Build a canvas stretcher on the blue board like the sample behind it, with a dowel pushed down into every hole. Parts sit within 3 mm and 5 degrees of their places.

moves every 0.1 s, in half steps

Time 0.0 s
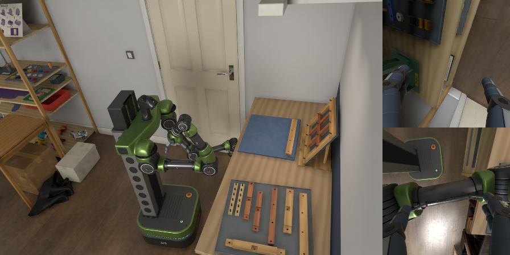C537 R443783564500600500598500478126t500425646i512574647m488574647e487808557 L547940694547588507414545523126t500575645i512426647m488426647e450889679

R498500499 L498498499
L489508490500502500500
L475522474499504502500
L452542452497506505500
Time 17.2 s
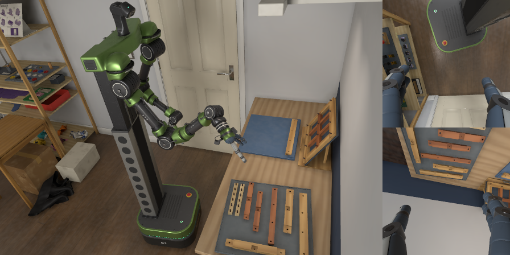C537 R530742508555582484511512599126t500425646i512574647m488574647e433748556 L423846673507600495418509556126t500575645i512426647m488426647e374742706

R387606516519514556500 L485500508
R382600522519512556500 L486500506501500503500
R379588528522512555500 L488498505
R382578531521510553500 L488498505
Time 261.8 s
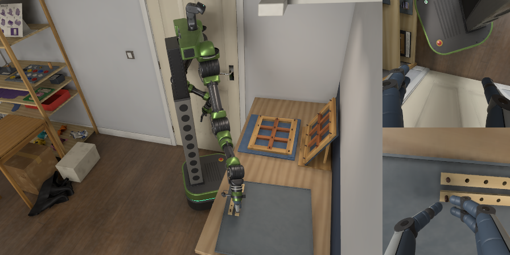C537 R521840499501600500511500599013t500485645i512515647m488514646e510770601 L489880769507600498404507526126t500575645i512426647m488426647e434774786

hold
hold
R502506501499500502500
R504516502
R504522502
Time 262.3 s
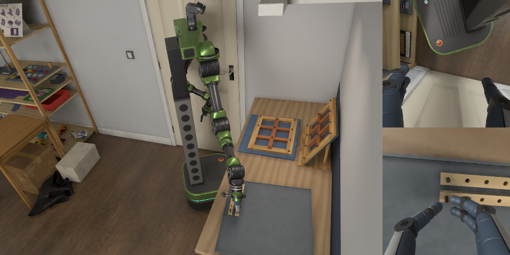C537 R522842499500600500511500599013t500485645i512515647m488514646e511770601 L489880769507600498404507526126t500575645i512426647m488426647e434774786

R502520501
hold
R499504502
hold
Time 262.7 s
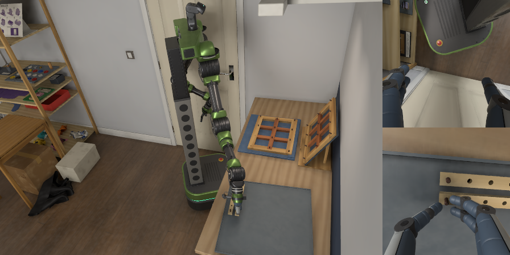C537 R522844499500600500511500599013t500485645i512515647m488514646e511769600 L489880769507600498404507526126t500575645i512426647m488426647e434774786

hold
hold
Rt500503500i500496500m500496500
Rt500504500i500495500
Ri500495500m500495500
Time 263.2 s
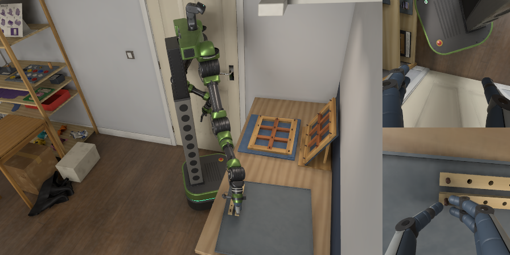C537 R522845499500600500511500599008t500487645i512512647m488512646e511769600 L489880769507600498404507526126t500575645i512426647m488426647e434774786

Rt500504500i500495500m500495500
Rt500504500i500495500m500495500
Rt500504500i500495500m500495500
Rt500501499i500498498m500499499
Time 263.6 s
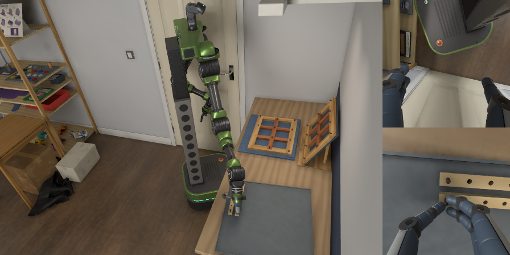C537 R522844499500600500511500599000t500490646i512509648m488506647e511769600 L489880769507600498404507526126t500575645i512426647m488426647e434774786

Rt500504497i500495497m500498498
R501496503t500506497i500494497m500498498
R502484501t500505498
R502470501i500493497m500498499
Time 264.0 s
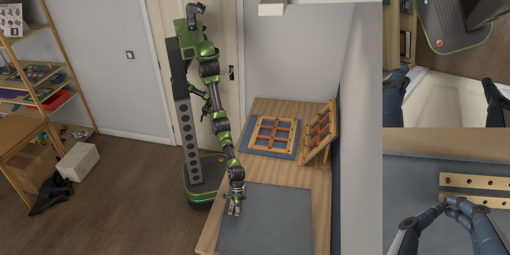C537 R522844499500600500511500599000t500491644i512509647m488504645e511769600 L489880769507600498404507526126t500575645i512426647m488426647e434774786

R501454503
R502444510
R511436541500496500500m500499500
R525438577502494501500
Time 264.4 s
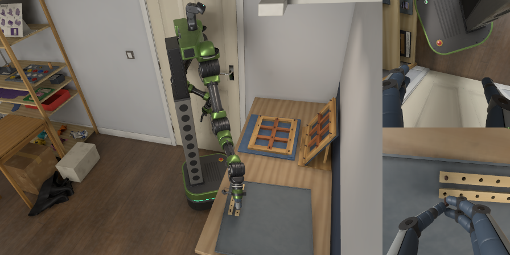C537 R522835501500600500511500599000t500491644i512508646m488503644e511772604 L489880769507600498404507526126t500575645i512426647m488426647e434774786

R538454617502490501500
R547476641502488501500
R550492656504486502500
R553500660504484502500
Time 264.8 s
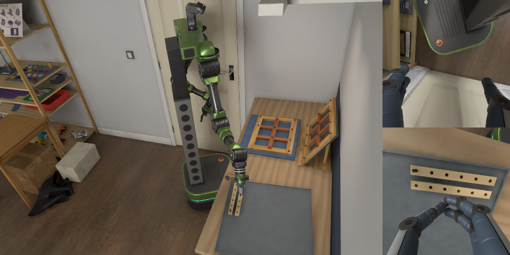C537 R530830523499600500504500600000t500491644i512508646m488503644e510784624 L489880769507600498404507526126t500575645i512426647m488426647e434774786

R553500660504484502500
R551502659504486502500
R551500659504486502500
R551502659504486502500
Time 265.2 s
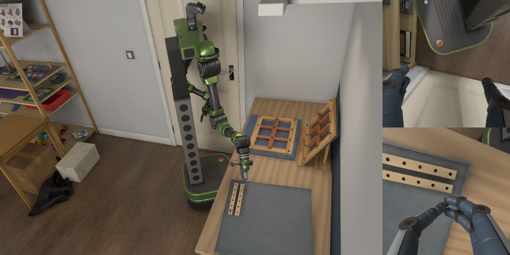C537 R539830550498600501495499600000t500491644i512508646m488503645e508791646 L489880769507600498404507526126t500575645i512426647m488426647e434774786

R551500659504486502500
R550502661504486502500
R551502659504486500500
R551502659504484500500
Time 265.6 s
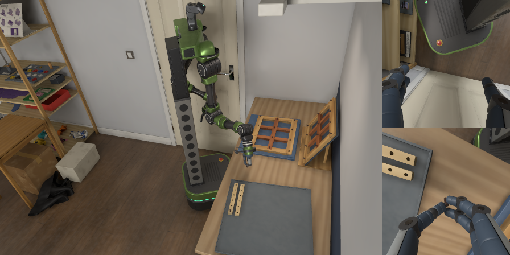C537 R548830578497600502487498599000t500491644i512508646m488503644e500792664 L489880770507600498404507526126t500575645i512426647m488426647e434774786

R552502657504484500500
R551502659504486502500
R552502657504486502500
R552502657504486502500
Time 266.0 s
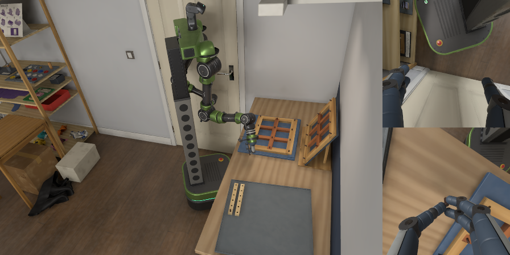C537 R557830605496600503478496598000t500491644i512508646m488503644e488791671 L489880770507600498404507526126t500575645i512426647m488426647e434774786

R552502657504486502500
R552502657504486500500
R552504657506486501500
R553504655506484501500
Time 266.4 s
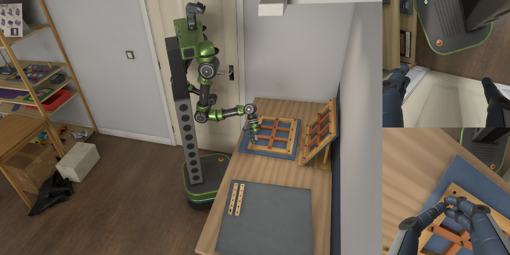C537 R566830632495600504470495595000t500491644i512508646m488503644e481790666 L489880770507600498404507526126t500575645i512426647m488426647e434774786

R552502653504486502500
R548504644504486502500
R538510617504490502500
R528516583504492502500
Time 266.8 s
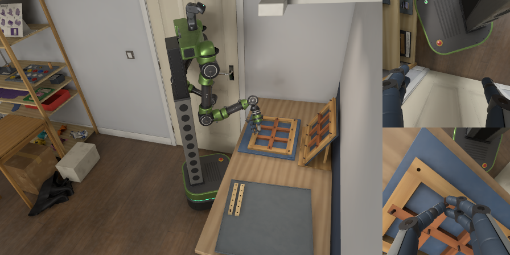C537 R574831657493600504462493592000t500491644i512508646m488503645e487791659 L489880770507600498404507526126t500575645i512426647m488426647e434774786

R516514546
R508508520
hold
hold
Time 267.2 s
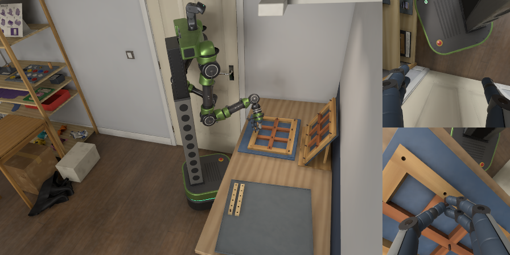C537 R576832663493600505461492592000t500491644i512508646m488503644e490791659 L489880770507600498404507526126t500575645i512426647m488426647e434774786

hold
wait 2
R499500497
hold
hold
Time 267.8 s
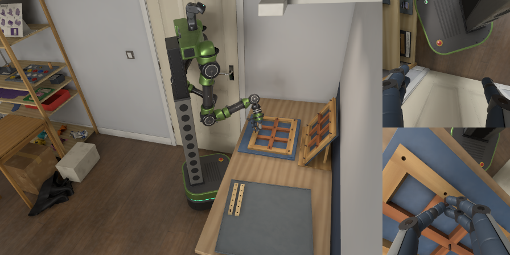C537 R576832663493600506461492592000t500491644i512508646m488503644e490791659 L489880770507600498404507526126t500575645i512426647m488426647e434774786

hold
R496514500501500498500
R494526499502500496500
R494532499
R498526499502500496500
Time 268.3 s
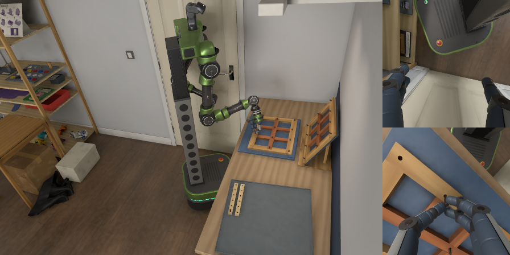C537 R576836663494600506460492591000t500491644i512508646m488503644e488791658 L489880770507600498404507526126t500575645i512426647m488426647e434774786

R498522499
R498520499
hold
R500506500i500492497
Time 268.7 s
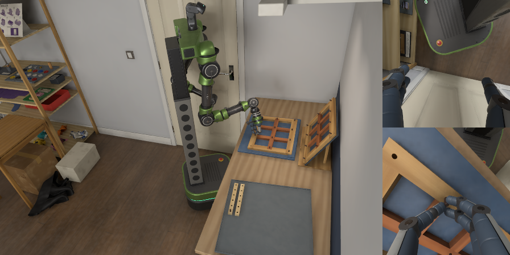C537 R575839662495600507460492591000t500491644i512508646m488503644e487791658 L489880770507600498404507526126t500575645i512426647m488426647e434774786

hold
hold
hold
R500506500
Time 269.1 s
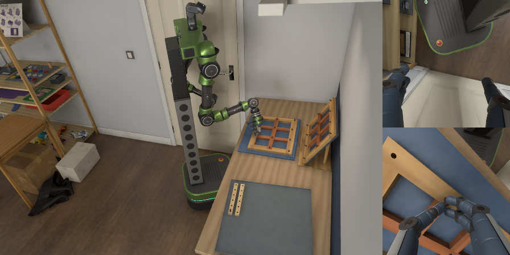C537 R576840663495600507460492591000t500491644i512508647m488503644e487791658 L489880770507600498404507526126t500575645i512426647m488426647e434774786

R500512500
R498518499
R498518499
hold
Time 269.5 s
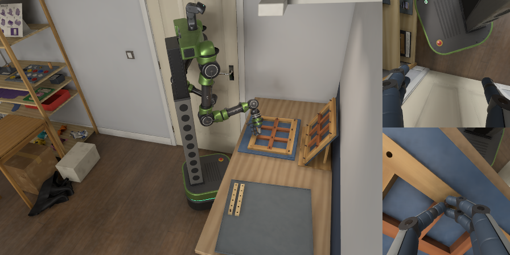C537 R575842662495600507460492591000t500491644i512508647m488503644e487791658 L489880770507600498404507526126t500575645i512426647m488426647e434774786

R500506500
hold
hold
hold
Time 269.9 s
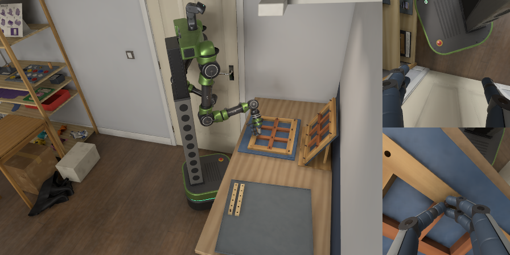C537 R576843663495600507460492591000t500491644i512508647m488503644e487791658 L489880770507600498404507526126t500575645i512426647m488426647e434774786

Rt500502499i500494497
Rt500501500i500498499
Rt500499500i500501500m500501500
Rt500498500i500502500m500503500
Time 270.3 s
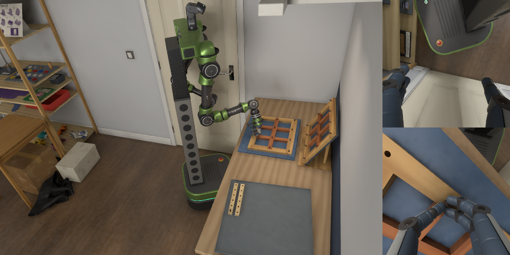C537 R576843663495600507460492591000t500490644i512510647m488503644e487791658 L489880770507600498404507526126t500575645i512426647m488426647e434774786

Rt500497500i500503500m500504500
Rt500496500i500503500m500505500
Rt500496500i500503500
hold
R500498500t500497500
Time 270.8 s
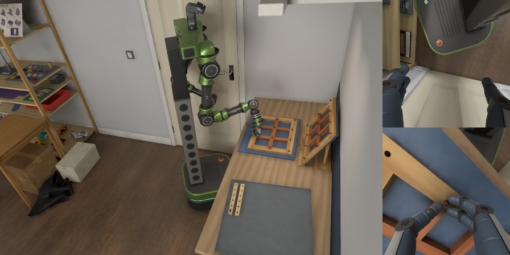C537 R576843663495600507460492591007t500486644i512513647m488508644e487791658 L489880770507600498404507526126t500575645i512426647m488426647e434774786

R500484500
R499468497t500499500
R492450480500502500500t500501501i500501500m500504501
R482444455500506500500t500501501m500505502
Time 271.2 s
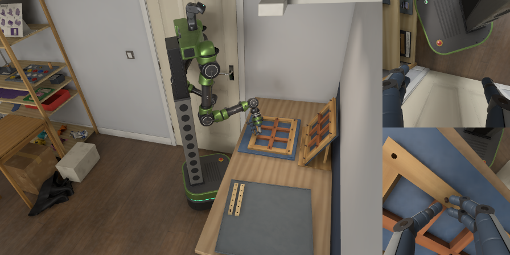C537 R575838662495600507460492591009t500485644i512514647m488509645e487791658 L489880770507600498404507526126t500575645i512426647m488426647e434774786

R465458416498512499500t500500501
R453478383498518499500m500503501
R443496363497520501500
R442500356496520500500
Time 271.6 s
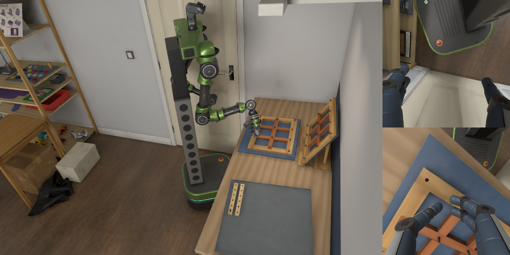C537 R568833644496600507469492595012t500485645i512514647m488514646e480790663 L489880770507600498404507526126t500575645i512426647m488426647e434774786

R441502353496520500500
R442500351496520498500
R442502351496522498500
R442502351496522500500
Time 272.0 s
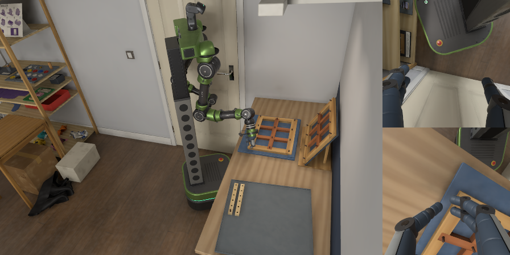C537 R558833618497600507481493598012t500485645i512514647m488514646e481789672 L489880770507600498404508526126t500575645i512426647m488426647e434774786

R442502351496522500500
R443502349496520500500
R441502348496520500500
R441500348496520500500
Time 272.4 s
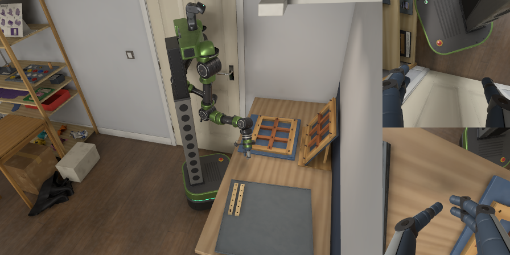C537 R548834593498600506493494600012t500485645i512514647m488514646e492791672 L489880770507600498404508526126t500575645i512426647m488426647e434774786

R441500348496520500500
R443500349496522500500
R443502349496522500500
R441500348496522500500
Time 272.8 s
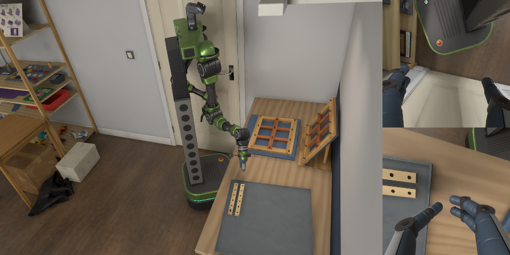C537 R538834567499600504506496600012t500485645i512514647m488514646e502792659 L489880769507600498404507526126t500575645i512426647m488426647e434774786

R440500350496520500500
R440500350496520500500
R443500349496520500500
R443500349496522500500
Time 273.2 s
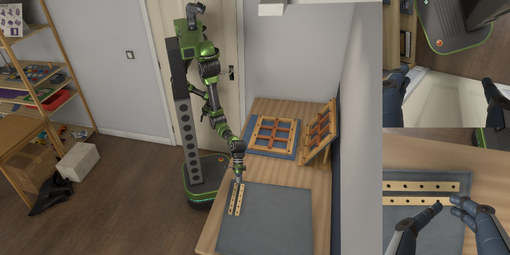C537 R527834540500600503518497598012t500485645i512514647m488514646e507789639 L489880769507600498404507526126t500575645i512426647m488426647e434774786

R443498349496522500500
R442500351496522500500
R444502356496520500500
R449508368496518500500
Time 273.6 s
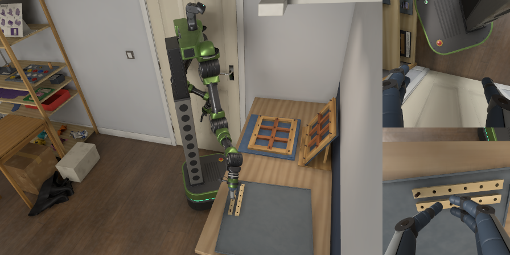C537 R517835515501600502531498595012t500485645i512514647m488514646e508780616 L489880769507600498404507526126t500575645i512426647m488426647e434774786

R464524405496514500500
R479536443
R493532479
R499516493
